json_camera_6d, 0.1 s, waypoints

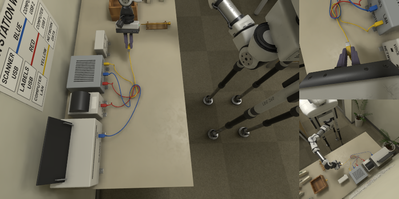R -108 -283 938, -1 78 63, -100 -5 6, 13. Base. Camera 890, -2 -35 -94
{"arm": {"position": [-0.108, -0.283, 0.938], "rotation": [-0.078, 0.626, -0.776, -0.997, -0.054, 0.056], "gripper": 0.013}, "base": [0.000, 0.000, 0.000]}

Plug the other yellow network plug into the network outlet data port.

{"arm": {"position": [-0.112, -0.293, 0.940], "rotation": [-0.279, 0.579, -0.766, -0.951, -0.280, 0.134], "gripper": 0.007}, "base": [0.000, 0.000, 0.000]}
